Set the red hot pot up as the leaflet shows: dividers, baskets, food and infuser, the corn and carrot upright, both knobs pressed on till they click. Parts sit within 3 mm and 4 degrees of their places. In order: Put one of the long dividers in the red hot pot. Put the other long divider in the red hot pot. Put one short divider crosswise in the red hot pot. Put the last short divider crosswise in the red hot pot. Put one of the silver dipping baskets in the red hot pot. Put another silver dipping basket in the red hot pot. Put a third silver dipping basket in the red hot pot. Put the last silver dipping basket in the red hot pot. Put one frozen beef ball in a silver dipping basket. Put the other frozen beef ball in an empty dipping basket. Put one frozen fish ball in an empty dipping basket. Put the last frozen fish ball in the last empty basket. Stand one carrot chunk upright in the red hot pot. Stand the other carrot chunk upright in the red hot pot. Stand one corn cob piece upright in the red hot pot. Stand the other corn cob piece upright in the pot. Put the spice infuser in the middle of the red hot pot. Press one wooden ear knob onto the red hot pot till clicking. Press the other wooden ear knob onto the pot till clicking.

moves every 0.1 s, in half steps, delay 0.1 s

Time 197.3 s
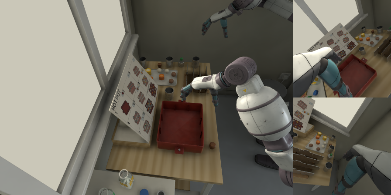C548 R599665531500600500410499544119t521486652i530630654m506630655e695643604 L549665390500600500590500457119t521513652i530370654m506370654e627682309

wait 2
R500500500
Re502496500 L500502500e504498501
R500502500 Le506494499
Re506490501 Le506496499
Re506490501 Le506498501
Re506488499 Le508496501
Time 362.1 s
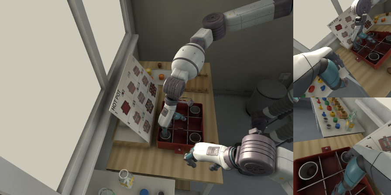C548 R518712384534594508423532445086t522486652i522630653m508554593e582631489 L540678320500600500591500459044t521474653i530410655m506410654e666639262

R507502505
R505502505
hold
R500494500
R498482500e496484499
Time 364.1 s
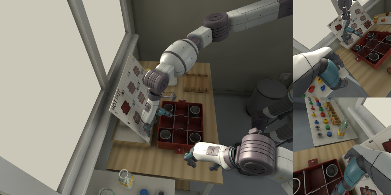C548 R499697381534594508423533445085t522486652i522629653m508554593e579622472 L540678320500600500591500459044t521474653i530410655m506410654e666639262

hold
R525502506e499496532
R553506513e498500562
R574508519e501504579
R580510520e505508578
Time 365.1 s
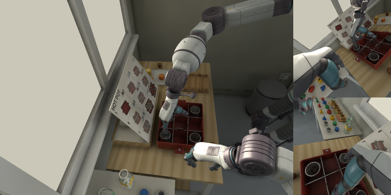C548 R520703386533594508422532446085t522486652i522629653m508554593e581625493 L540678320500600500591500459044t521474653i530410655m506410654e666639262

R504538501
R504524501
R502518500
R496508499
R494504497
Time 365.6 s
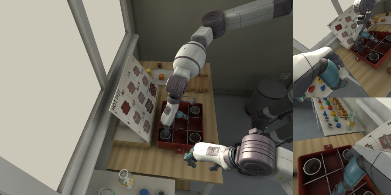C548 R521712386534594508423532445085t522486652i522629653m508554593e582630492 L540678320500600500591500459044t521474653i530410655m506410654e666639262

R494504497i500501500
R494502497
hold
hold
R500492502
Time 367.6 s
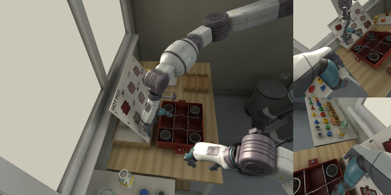C548 R499697381534594508423533445086t522486652i522630653m508554593e579622472 L540678320500600500591500459044t521474653i530410655m506410654e666639262

hold
R500500498
hold
hold
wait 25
R504496523t500505501i500499500
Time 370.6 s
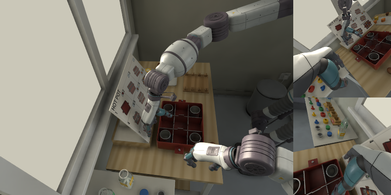C548 R499697380534594508423533445086t522486652i522630653m508554593e579622472 L540678320500600500591500459044t521474653i530410655m506410654e666639262

R508494550t500510502i500496502
R512492583497500504500t500512502i500493502
R517494602497498508500t500512501i500491502e509498627
R519496615496498510500t499511500i499490500e515496636
R519498615496498510500t499510500i499493499e524498632
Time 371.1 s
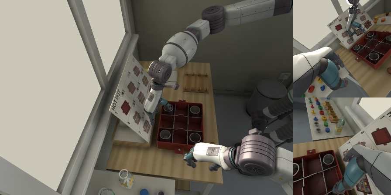C548 R502696398530595507422529444064t522501654i522617656m508554593e580622491 L540678320500600500591501459044t521474653i530410655m506410654e666639262

R521502613496498510500t500509499e532502625
R519500613497498508500t500510500i500495499e537500618
R519498613497498506500t500510500i500493500e540500610
R519500613497498506500t500510500i500490500e545502605
R519500613497498508500t500502500i500490500e550500600
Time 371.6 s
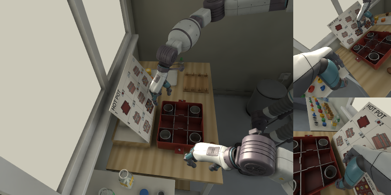C548 R507696428521598505421520442043t521517653i521607655m508554593e588621523 L540679320500600500591501459044t521474653i530410655m506410654e666639262

R518500612497498508500t500501500i500489500e555496596
R519502613497498508500t500502500i500496500e558498591
R519502613497498508500i500496500e560500587
R516498612496498510500t500501500i500497500e565498584
R514500612496498510500t500501500i500495500m501500497e566498578
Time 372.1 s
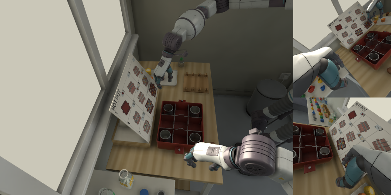C548 R512696457512599502420511440034t521521653i521596655m508554593e603621549 L540678320499600500591501459044t521474653i530410655m506410654e666639262

R511500613496498510500t500499500i500499500m500501500e567498570
R507500615498498510500t500501500e566498564
R497500613498500510500e560496555
R490504610497498508500m500500501e552500543
R479514602496498510500e541506531
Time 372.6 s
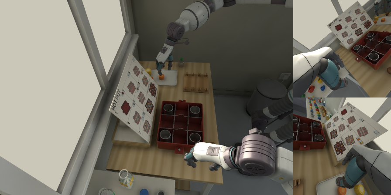C548 R513696487503600500421502439033t521521653i521595655m508555592e621621567 L540678320500600500591500459044t521474653i530410655m506410654e666639262

R471528588496498511500
R476562557
R485584530499500504500
R494586509e495536483
R498566502
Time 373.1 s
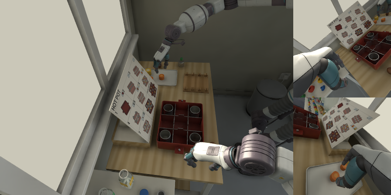C548 R508710503497600498422496438033t521521653i521595655m508554593e627627570 L540678320500600500591500459044t521474653i530410655m506410654e666639262

R500534498
hold
R500500500
hold
R500504498
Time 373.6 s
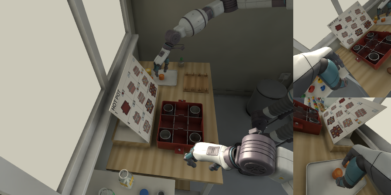C548 R508716503497600498422496438033t521521653i521595655m508554593e626630568 L540678320500600500591500459044t521474653i530410655m506410654e666639262

R500512500
R502524500t500502500i500497500
R504530501t500505500i501494500
R502526500t500505500
R500516500t500505500i501494500
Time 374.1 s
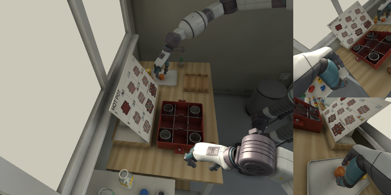C548 R508721503497600498422496438028t521525653i522591655m508554593e626633567 L540678320500600500591500459044t521474653i530410655m506410654e666639262

Rt500504500i500494500
Rt500504500i500494500
Rt500504500i500494500
Rt500503499i500497499m500500499
Rt500505499i500495499m500500496
Ri501496499
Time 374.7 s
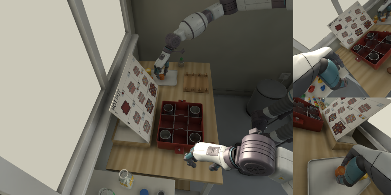C548 R508722503497600498422496438021t521528653i522585655m508554592e626634566 L540678320500600500591500459044t521474653i530410655m506410654e666639262

Rt501507499i501494499m500500496
Rm500500496
hold
Rm500500496
hold
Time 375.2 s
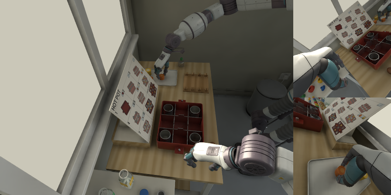C548 R508722503497600498422496438020t521529653i523585655m508555586e626634566 L540678320500600500591500459044t521474653i530410655m506410654e666639262

R500498502
hold
hold
hold
R500472498
R501442492e500468514
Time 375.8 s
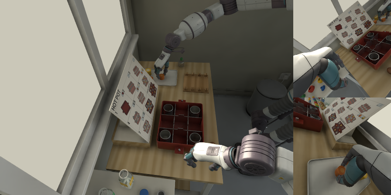C548 R508722503497600498422496438020t521529653i523585655m508555583e626634566 L540678320500600500591500459044t521474653i530410655m506410654e666639262

R506418477e499456518
R516416456
R522428431
R525444415
R528468403
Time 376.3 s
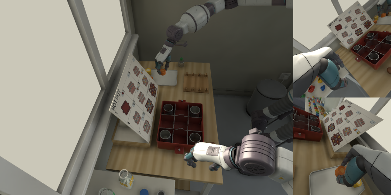C548 R511704494496600498421496438020t521529653i523585655m508555583e626625570 L540678320500600500591500459044t521474653i530410655m506410654e666639262

R527480399e473496479
R529492397e468502472
R529496397e468510470
R532502396e467518466
R532500396
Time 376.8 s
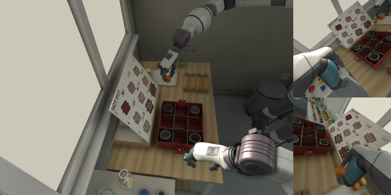C548 R518699468496600498421496438020t521529653i523585655m508555583e620625564 L540679320500600500591500459044t521474653i530410655m506410654e666639262

R532498396
R532500396
R530500396e462520449
R529502397
R529500397
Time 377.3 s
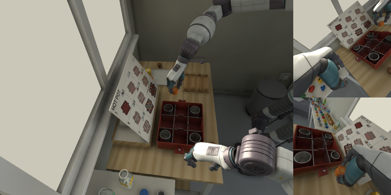C548 R526699441497600498421496438020t521529653i523585655m508555583e611631553 L540678320500600500591500459044t521474653i530410655m506410654e666639262

R531502402
R524500419
R518502440e476508460
R510502467e486500477
R504498489500498500500e493500491
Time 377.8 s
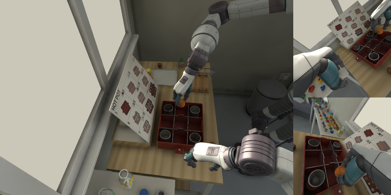C548 R532700418497600498421496438020t521529653i523585655m508555583e603637540 L540678320500600500591500459044t521474653i530410655m506410654e666639262

Re500502500
hold
R500500502
R500512500
R498526500
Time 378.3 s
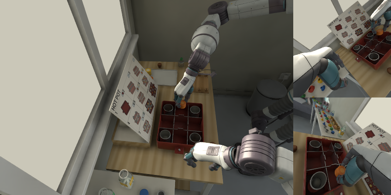C548 R533699417497600498422496438020t521529653i523585655m508555583e602637539 L540678320500600500591500459044t521474653i530410655m506410654e666639262

R498542500
R498550502
R500556502
R502554500e510524491
R500544500e507518493
